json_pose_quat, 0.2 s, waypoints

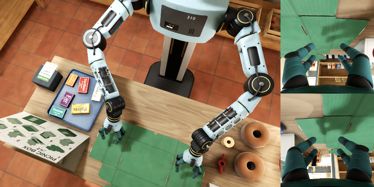R 672 -161 936, 56 0 -83, 1 100 1, 54, tips 18 -35 131, 19 35 131, -19 35 131, -19 -35 131. L 693 234 927, 59 0 -81, 0 100 0, 63, tips 19 40 131, 19 -39 131, -19 -40 131, -19 39 131. Base. Camera 745 57 1960, -31 -15 -94, -34 94 -3
{"right": {"position": [0.672, -0.161, 0.936], "rotation": [0.292, 0.004, 0.956, 0.002], "gripper": 0.054, "thumb": [0.018, -0.035, 0.131], "index": [0.019, 0.035, 0.131], "middle": [-0.019, 0.035, 0.131], "ring": [-0.019, -0.035, 0.131]}, "left": {"position": [0.693, 0.234, 0.927], "rotation": [0.310, 0.000, 0.951, 0.001], "gripper": 0.063, "thumb": [0.019, 0.040, 0.131], "index": [0.019, -0.039, 0.131], "middle": [-0.019, -0.040, 0.131], "ring": [-0.019, 0.039, 0.131]}, "base": [0.000, 0.000, 0.000]}

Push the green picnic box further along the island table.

{"right": {"position": [0.705, -0.151, 0.904], "rotation": [0.339, 0.004, 0.941, 0.002], "middle": [-0.019, 0.034, 0.131]}, "left": {"position": [0.711, 0.231, 0.897], "rotation": [0.340, 0.001, 0.941, 0.000], "thumb": [0.019, 0.041, 0.131], "index": [0.019, -0.040, 0.131], "ring": [-0.019, 0.040, 0.131]}}
